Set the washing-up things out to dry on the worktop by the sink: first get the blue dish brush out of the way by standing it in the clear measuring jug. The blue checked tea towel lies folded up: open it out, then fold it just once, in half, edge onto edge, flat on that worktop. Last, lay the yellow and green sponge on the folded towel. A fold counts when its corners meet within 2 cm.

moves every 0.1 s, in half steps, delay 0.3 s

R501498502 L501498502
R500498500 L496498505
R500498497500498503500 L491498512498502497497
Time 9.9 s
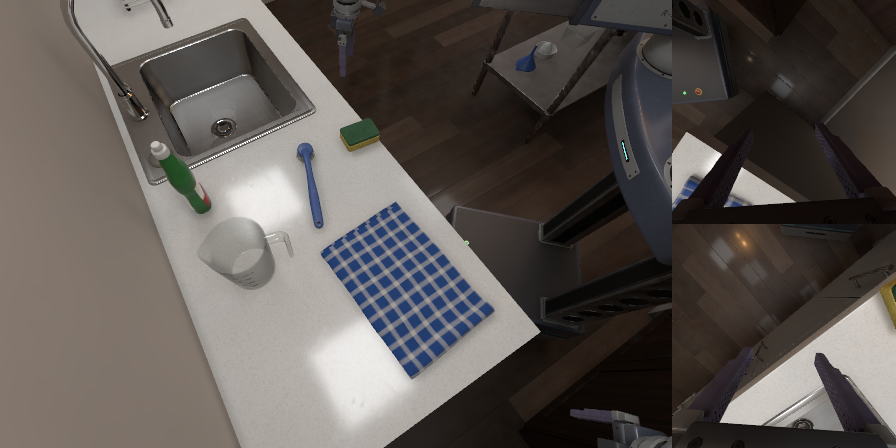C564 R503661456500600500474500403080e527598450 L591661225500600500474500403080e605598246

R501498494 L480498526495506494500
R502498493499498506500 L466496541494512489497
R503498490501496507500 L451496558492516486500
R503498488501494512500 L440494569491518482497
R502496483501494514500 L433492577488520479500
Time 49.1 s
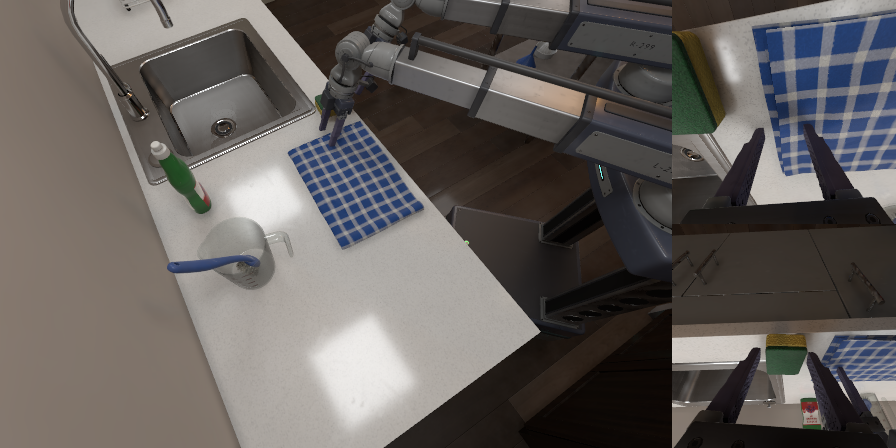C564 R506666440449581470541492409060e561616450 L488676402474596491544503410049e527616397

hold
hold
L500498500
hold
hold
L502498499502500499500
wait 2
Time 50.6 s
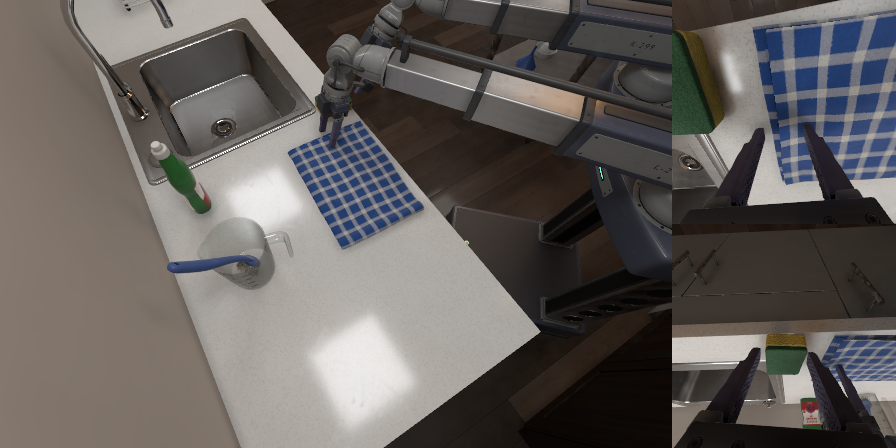C564 R506666440449581470541492409060e561616450 L488677402480598494544503410049e523616395

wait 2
L502498499503500500493
L502498496
L505498494502500499485
L505498491502500499500
L504498492503500500488
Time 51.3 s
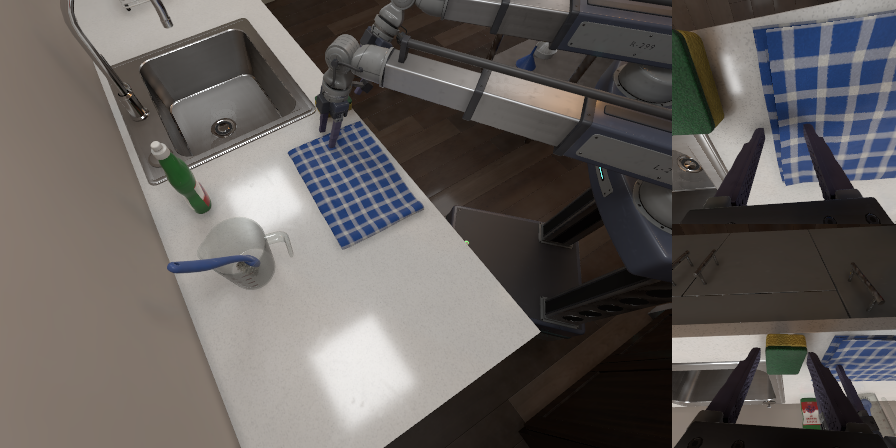C564 R506666440449581470541492409060e561616450 L488677402481598494544503410049e522616395

L505498491503500500500
L505498491503500500490
L505498491505500504490
L505496491508500504491
L505496491506500505500
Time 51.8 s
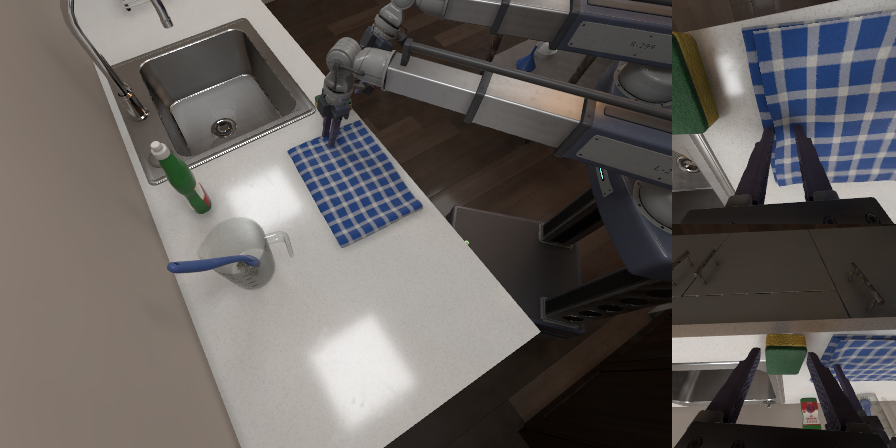C564 R506666440449581470541492409060e561616450 L489677400481598495544504410026e523616392

L505496491501500504495
L505496491491500502500
L504496492484500499500
hold
L502496499494500502500
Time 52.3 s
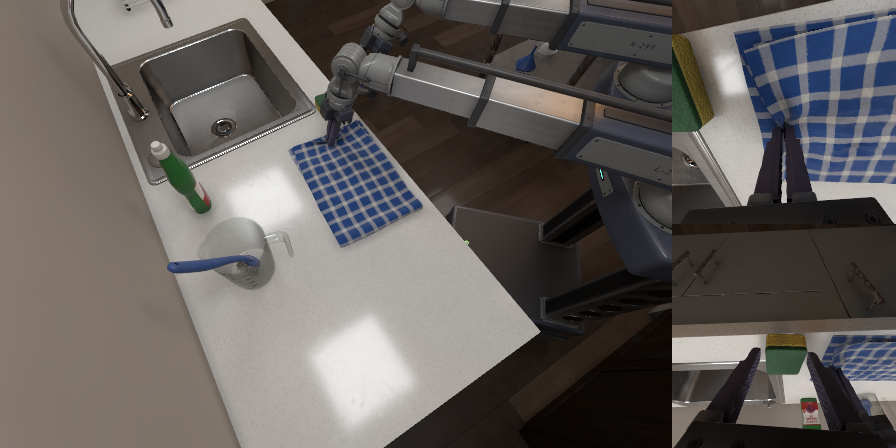C564 R506666440449581470541492409060e561616450 L490677398479598499544509410003e526616388

hold
L502496499
hold
hold
hold
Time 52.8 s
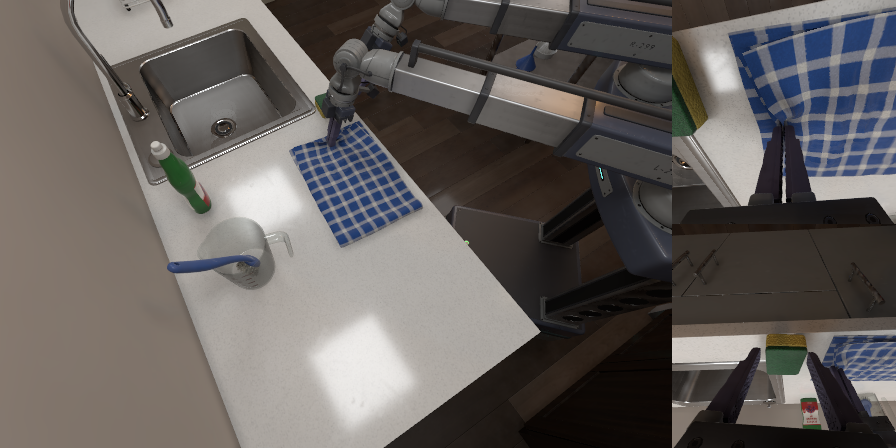C564 R506666440449581470541492409060e561616450 L490677397478597492544502410003e527616391

L502496499502500503500
L502496496506500505500
L504496495513500507500
L504494492519502508500
L507492492526504508500
L507490489532506505500
L507486487537506502500
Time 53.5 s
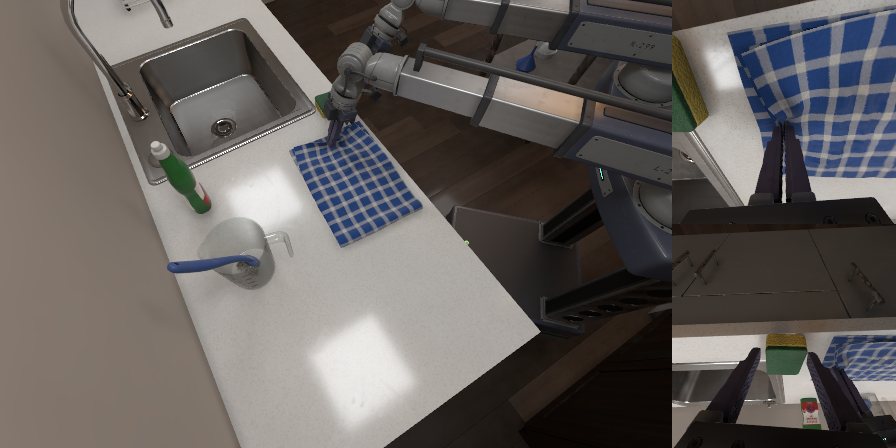C564 R506666440449581470541492409060e561616450 L490676397474597498543509410003e529616388

L508482484538506501500
L511476481538504501500
L513470477536504505500
L513468477532504508500
L511470479524502512500
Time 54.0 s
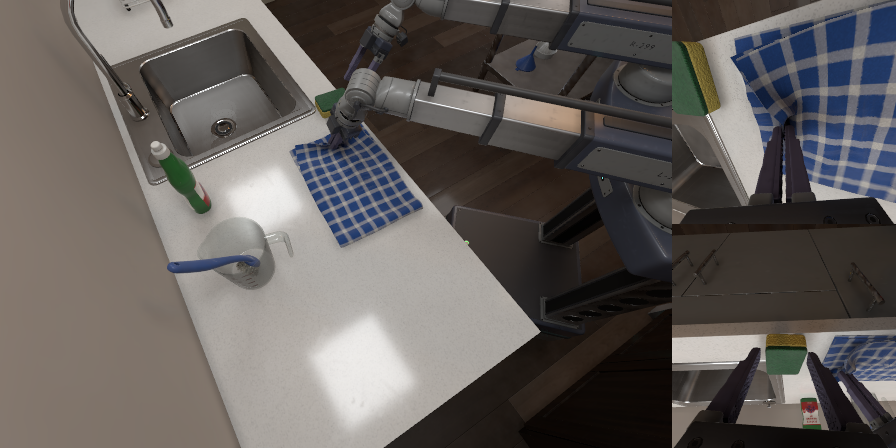C564 R506666440449581470541492409060e561616450 L492674394472592527539536415003e533616371

L509476485516500511500
L505484491509500508500
L504490495505500504500
hold
hold
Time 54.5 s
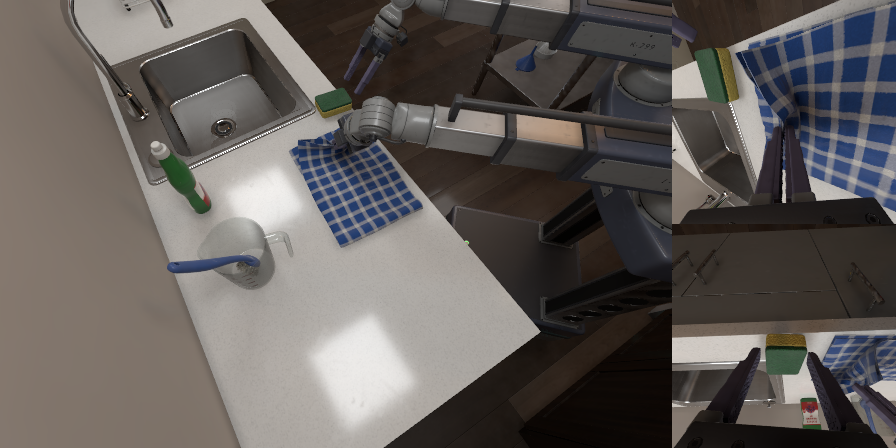C564 R506666440449581470541492409060e561616450 L494667389467582546534556425003e539616355

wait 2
L505498491
L511498479503502498500
L522496457506502495500
L532496437507502492500
L545496417506502495500
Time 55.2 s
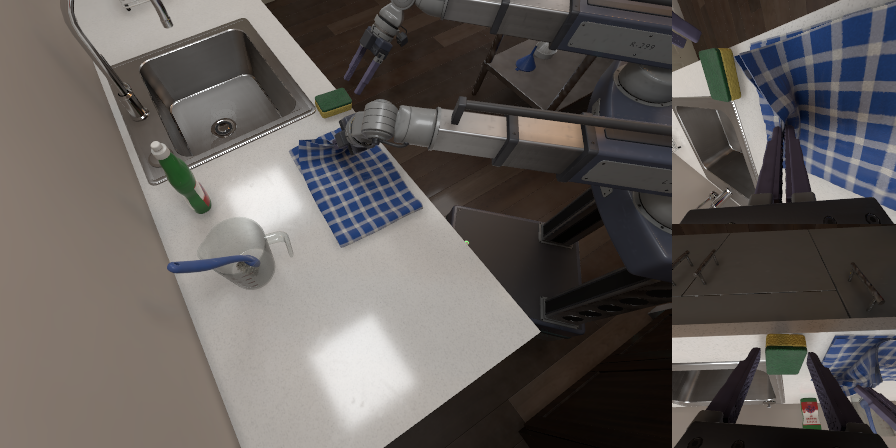C564 R506666440449581470541492409060e561616450 L495667388466581547534557425003e540616353

L551496402503502498500
L543496418
L524498456
hold
hold
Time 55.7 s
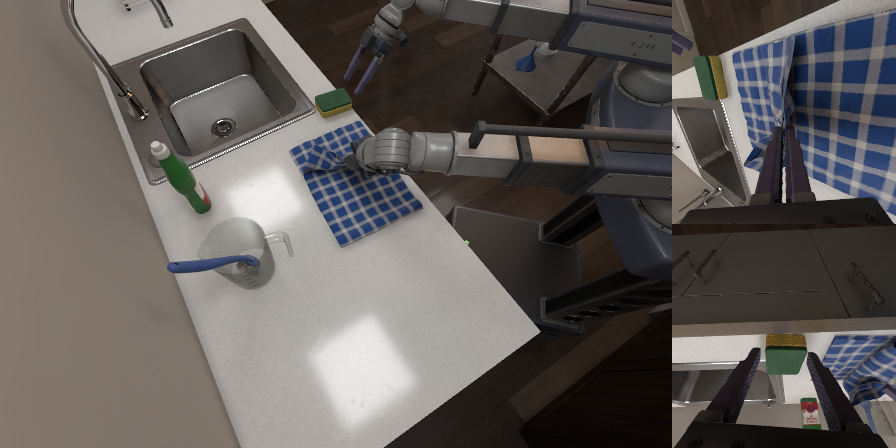C564 R506666440449581470541492409060e561616450 L503666371470580551535559427003e547616337

hold
hold
hold
hold
hold
L500498497
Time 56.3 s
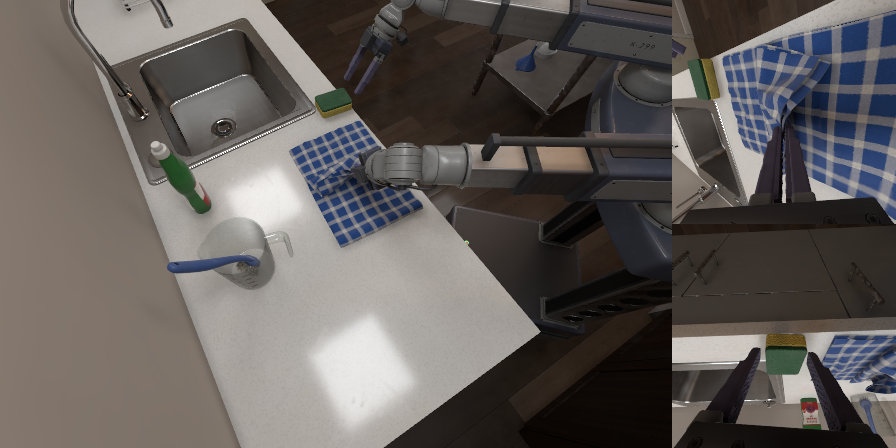C564 R506666440449581471541492409060e561616450 L506666366470581551535559427003e549616332

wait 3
L504498495502500499500
L507498487504502495500
L514498476507504489500
L519498465508506484500
L526498449506506482500
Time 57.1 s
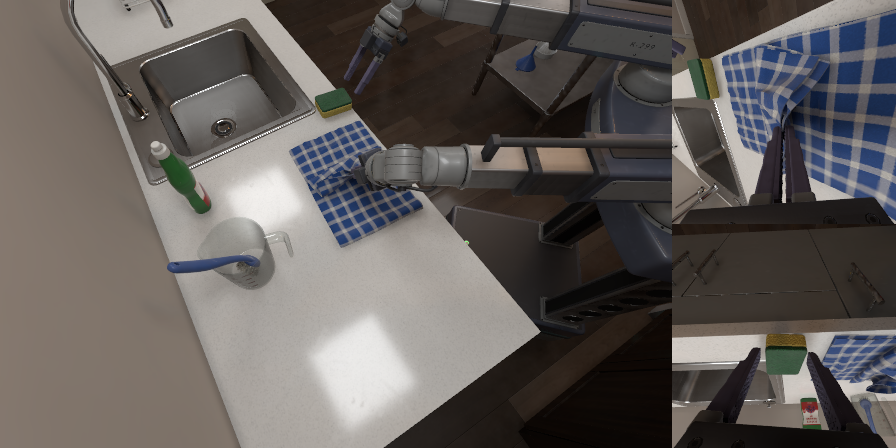C564 R506666440449581471541492409060e561616450 L506666365471581552535559427003e549616332

L534498436506506485500
L539498427503504490500
L540498428
L537498436
L529498449500500500500
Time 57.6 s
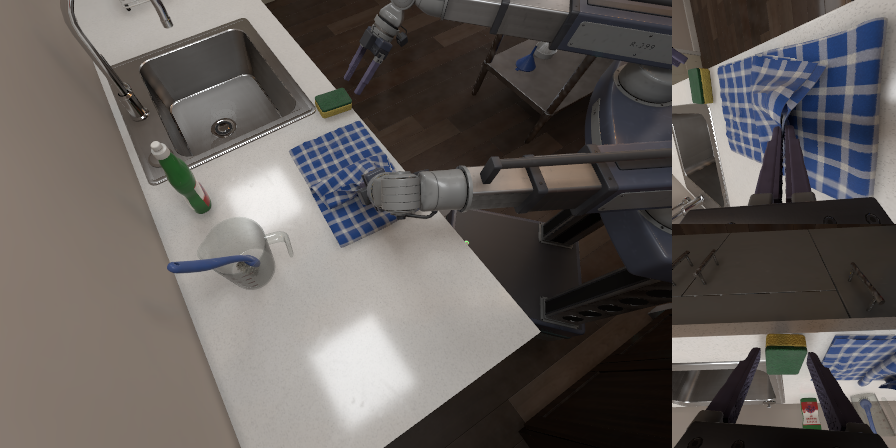C564 R506666440449581470541492409060e561616450 L512666353484580557539558429003e547616320

L519498465
L511498479
L505498491
hold
L502498499
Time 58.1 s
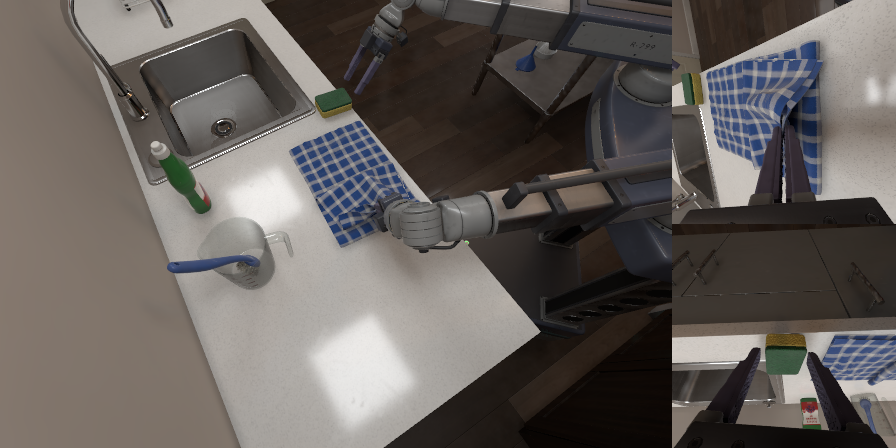C564 R506666440449581471541492409060e561616450 L519666340484580557539558429003e553616308

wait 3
L505498494
L511498484498498501500
L518500468498498504500
L526500452
L534500433497500502500
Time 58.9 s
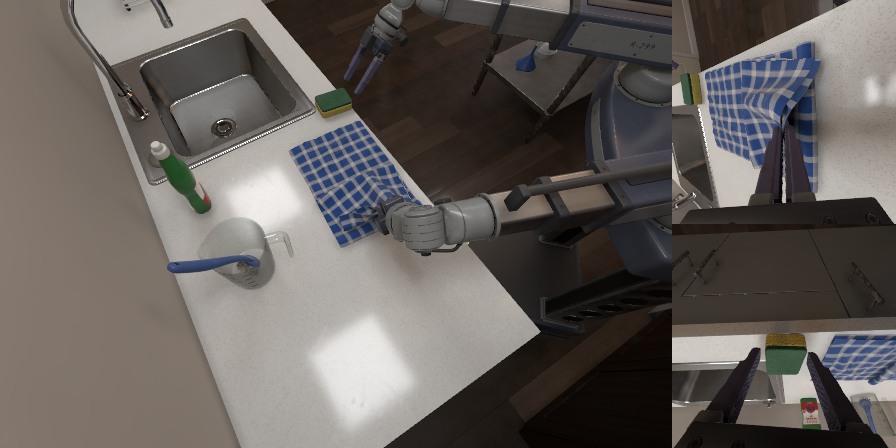C564 R506666440449581471541492409060e561616450 L519666338485581557539558429003e554616307

L540502421496500501500
L543504416
L545504414496500498500
L547504413496500498500
L547504413496500498500
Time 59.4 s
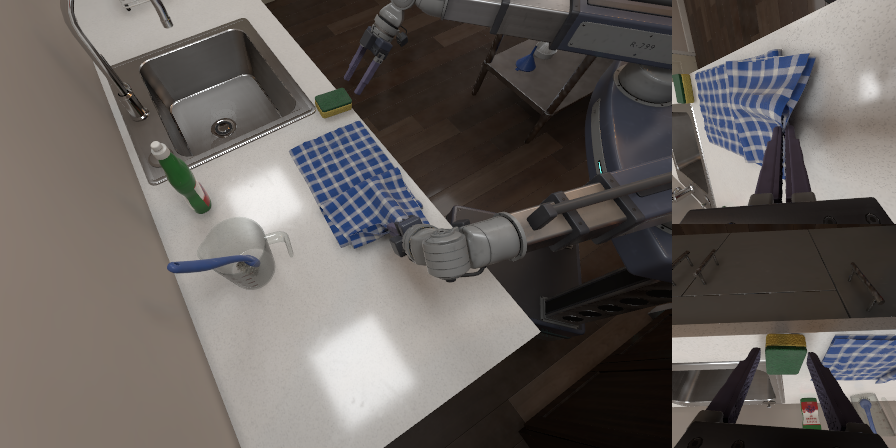C564 R506666440449581471541492409060e561616450 L526667325482581555538558428003e561616297

L545504414494500499500
L545506412493500498500
L545506412493500498500
L544506413495500496500
L545506414493500498500
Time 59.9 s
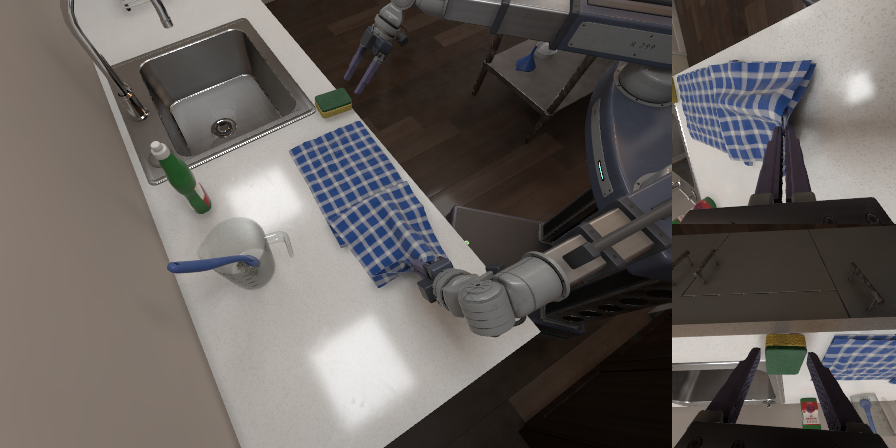C564 R506666440449581470541492409060e561616450 L537668303483583553539555426003e570616281

L545508414492500496500
L547510413489500496500
L542512417488500494500
L539512427486500495500
L533510439488500497500
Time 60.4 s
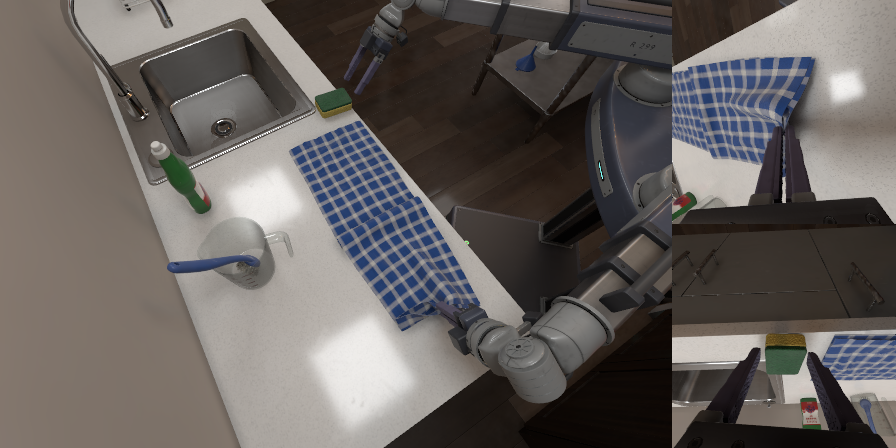C564 R506666440449581470541492409060e561616450 L548670281484586548540550423003e578616266

L524508456490500497500
L515504473493500498500
L506502488
hold
hold
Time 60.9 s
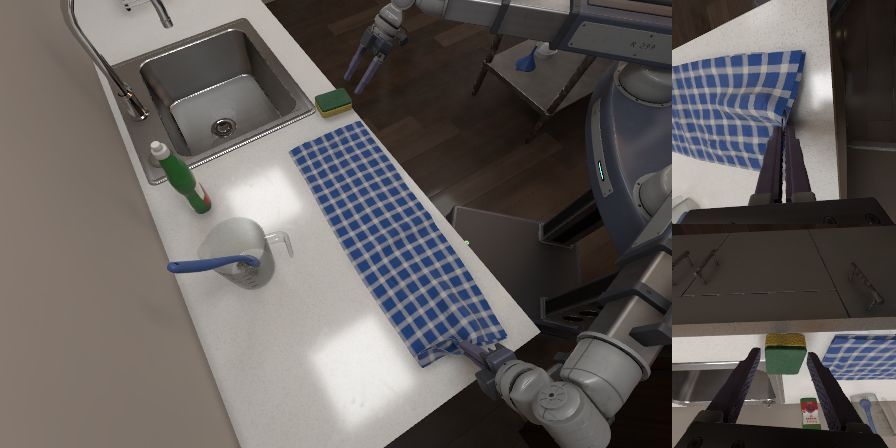C564 R506666440449581471541492409060e561616450 L557673263487591540541542419003e584616256

hold
L501498502
L501498502500500500527
hold
hold
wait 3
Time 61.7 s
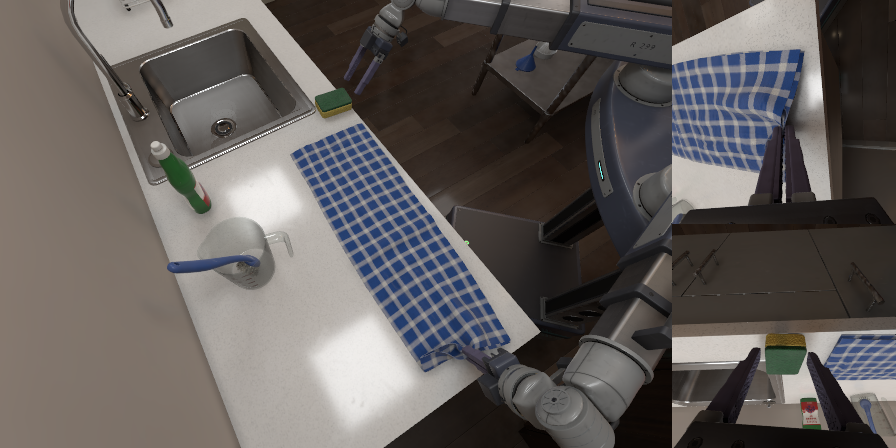C564 R506666440449581471541492409060e561616450 L558673262487592538542540418003e584616255

hold
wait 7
R506500498 L504498502502500496500
R511500491502500499497 L508496504502502493504
R521502481503500498500 L514496505506504488500
R529506472506500498500 L522496506505506481509
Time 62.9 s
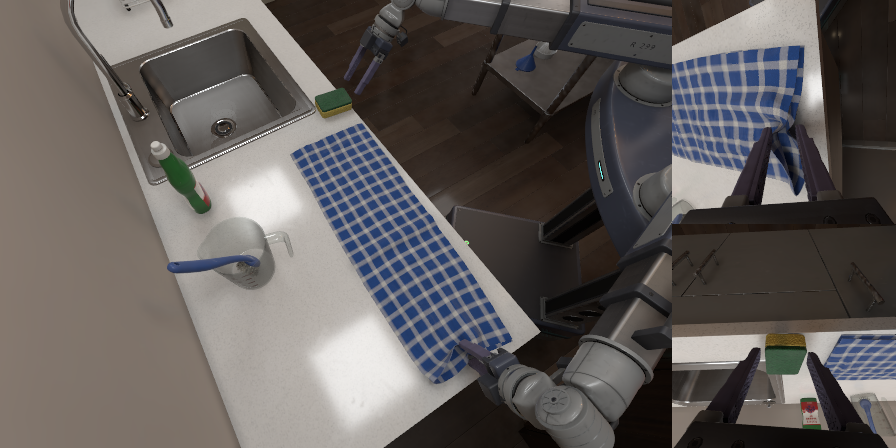C564 R506666440449581471541492409060e561616450 L557673262487592538542540418030e584616255

R535508457508500497500 L531498507504506472500
R535508447509500495496 L536498510498508468504
R525512435511498494500 L540498512491508466500
R514514431511498491500 L540500512485508468505
R500516429513498487500 L540502512478508472500
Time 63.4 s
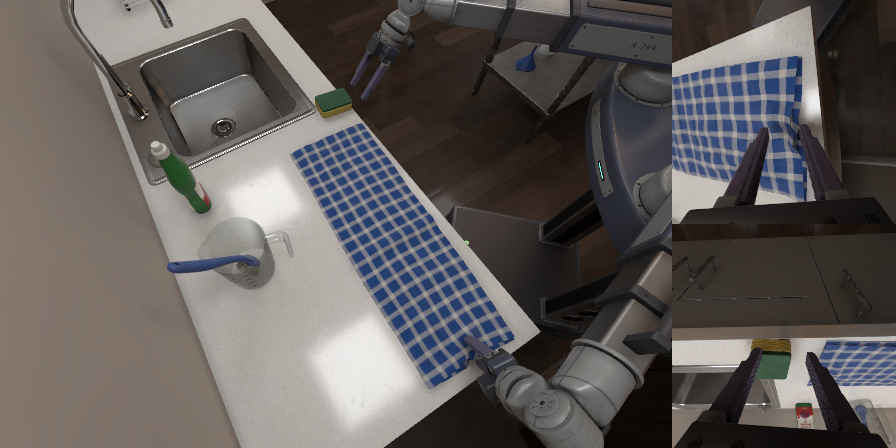C564 R511668434451583474541495409057e566616444 L562673263501591541544537418039e580616254

R491518436512498486500 L538504513474508477503
R480516452511498484500 L534504511475508484500
R476514466509498485500 L530502509477506490500
R478510479506500488500 L522500506482504494500
R486504485502500493500 L514500505489502496500
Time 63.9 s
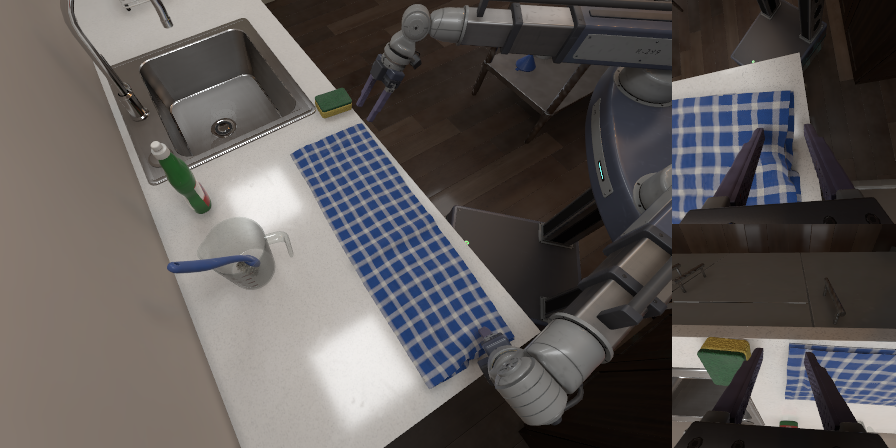C564 R514671417458589482542501409053e565616425 L571674265527592527545513412051e575616263

R494500495 L507498502
hold
L500498500500500500500
hold
hold
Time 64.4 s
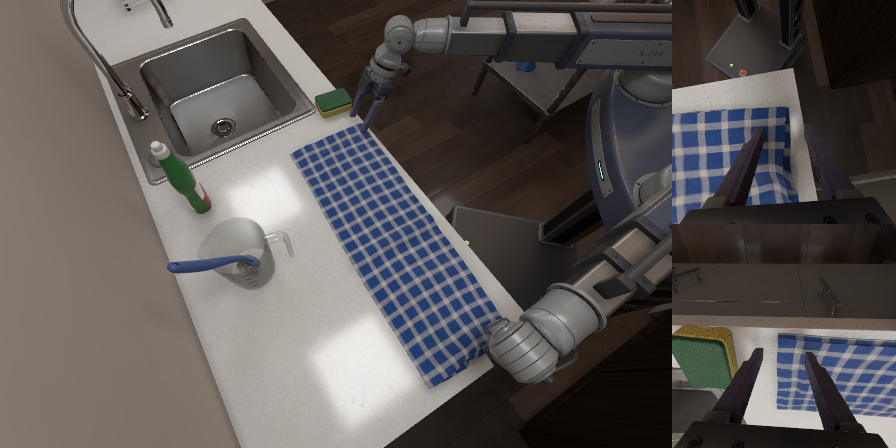C564 R509674412466593486542501409053e556616419 L576674267533593514543499410051e577616272

L501498502
R501500502500500500497
R501500502502500499500 L505498504
R502500503 L509500508498500501494
R505502506502498496500 L518502514498498504500
R507504509504498492494 L521504517495498506500
R505508506507498487500 L518508514494498512500
R502510503509500483500 L509510508492500516500
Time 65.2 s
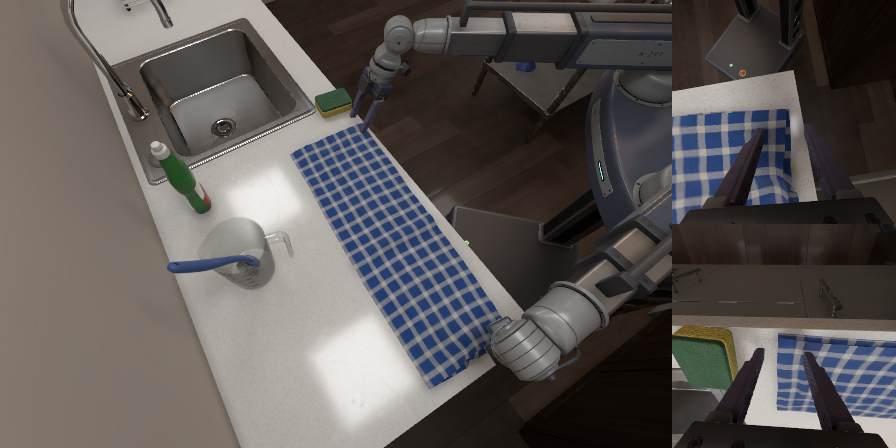C564 R509674412467593486542502409050e555616419 L577674267532594514543499410051e578616272

R501510502508500481500 L502510503490500520500
R501508502508500481500 L501510502490500520500
R501506502507500487500 L501506502492500516500
R500502500505500491500 L501502502495500509500
L500500500
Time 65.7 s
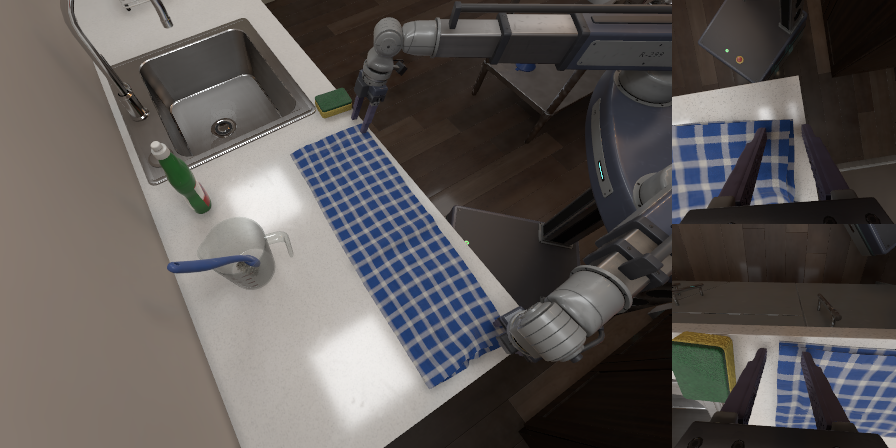C564 R510677413479597492544501410044e549616417 L580677270520598508544499410045e587616278

hold
hold
R501500502502500499500
hold
R500500500500500497500
hold
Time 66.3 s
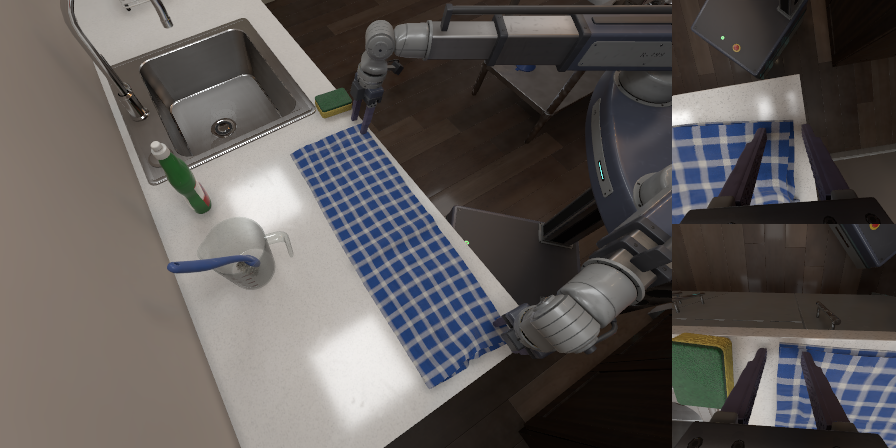C564 R510677413485599495544502410044e545616415 L580678270514599505544499410045e592616280

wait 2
L498498501500500500497
R500498500501500502492 L500498503
R502498496 L498498504499500498491
R504498495501500502483 L498498507500500497482
R504500492 L496498508
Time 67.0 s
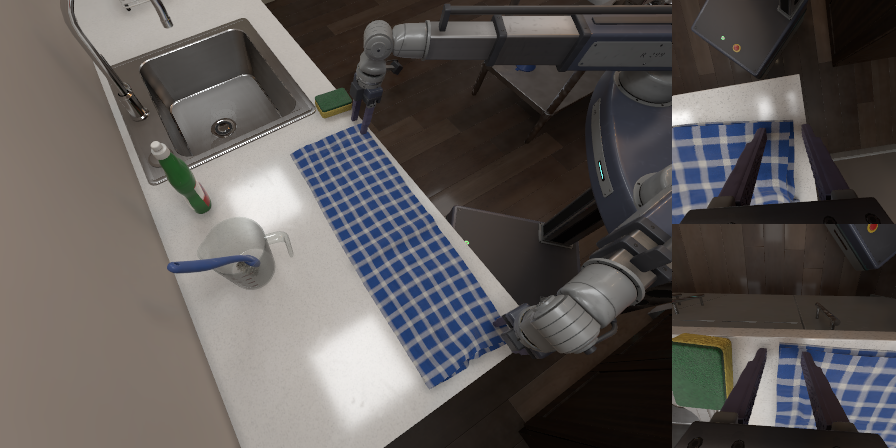C564 R510678413486599495544501410044e544616415 L580678270514599505544499410045e592616280

R504498492503500500490 L496498511499500498490
R504498492505500504500 L496498511495500496490
R504496495508500507490 L496496511492500493491
R505496494506500508500 L496496508492500493492
R504496495503502508494 L495496509495500494500
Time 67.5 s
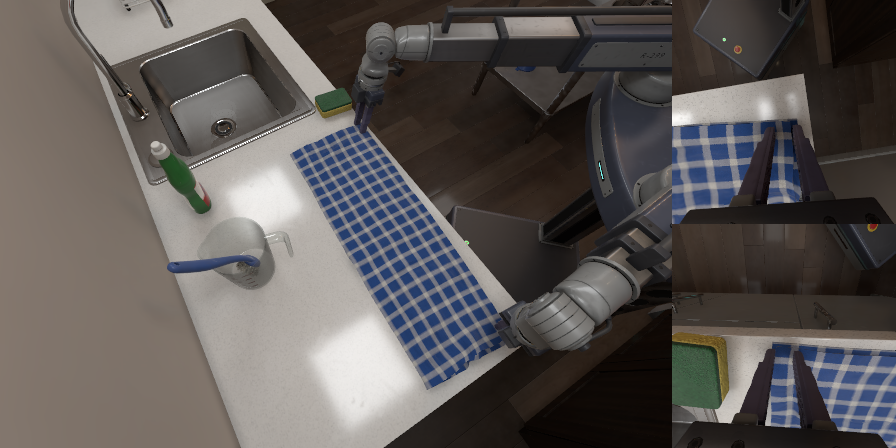C564 R511678411486599496544502410021e545616413 L580678271515599506544498410018e591616281

R505498494494500505490 L497496510505500496495
R504496495487498503500 L498496507514500499500
R503496498487498503500 L498496504514500499500
L500496503508500497500
hold
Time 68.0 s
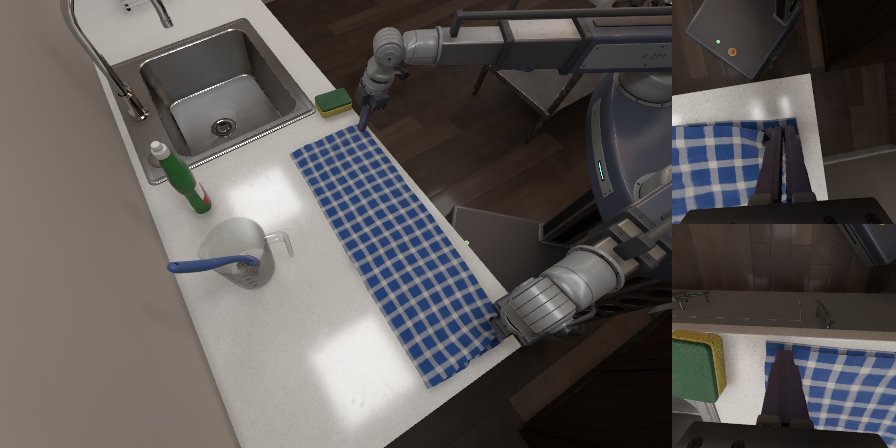C564 R512677409481598498543507410000e549616410 L578677274520598502543493410002e588616285

hold
hold
R500496503498500501510
R498496507498500504526
R494496512496500505500
R492494516496500505540
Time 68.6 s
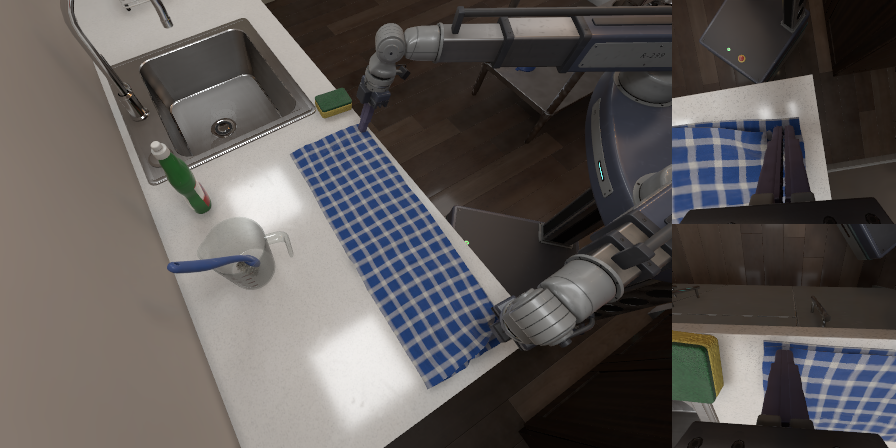C564 R512677409480598492544502410000e550616413 L578677274521597508543498410002e586616282

R491496517498500504540
R494498518502500499534
R494504512503500490500
R498506507505500484500
R498506501506500485500
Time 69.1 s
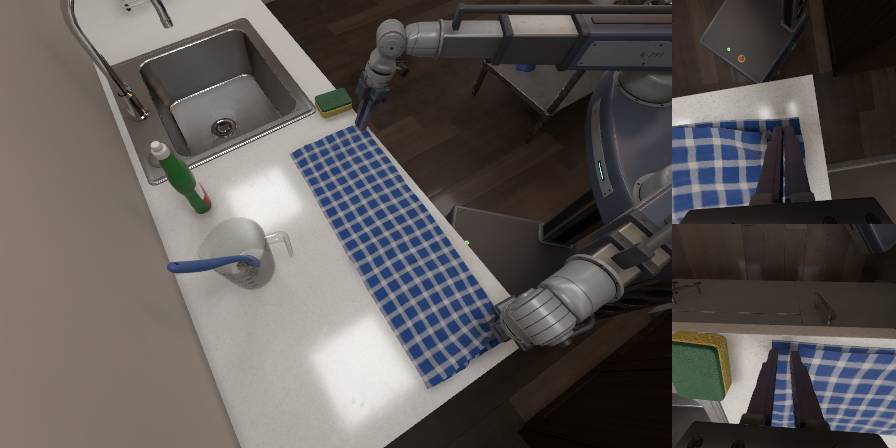C564 R511676411476597490544502410019e551616416 L578677274521597508543498410002e586616282

R502502499504500489500 L500498500
R503500500502500493500
hold
hold
R500498500500500500497
